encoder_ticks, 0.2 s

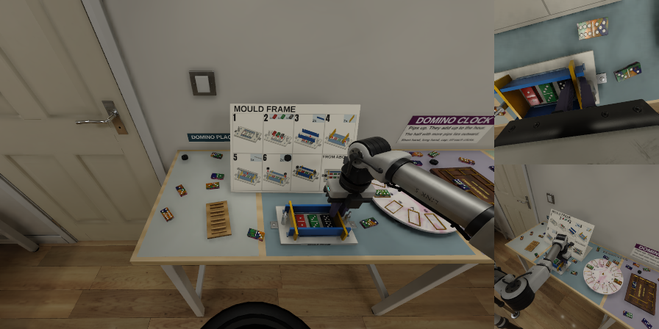R joints 89 104 -91 115 -77 83 19, 623 -224 895, 0 1 -100, 11 -99 -1, 15. Torso joints 586. Base. Head 6 41. Camera 254 8 1386, 75 8 -66, 10 -99 0
3055,3234,1010,3356,1169,2990,2266,15,586,0,0,2048,2114,2519

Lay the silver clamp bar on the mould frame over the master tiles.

3057,3240,1020,3354,1178,2996,2263,15,587,0,0,2048,2115,2519
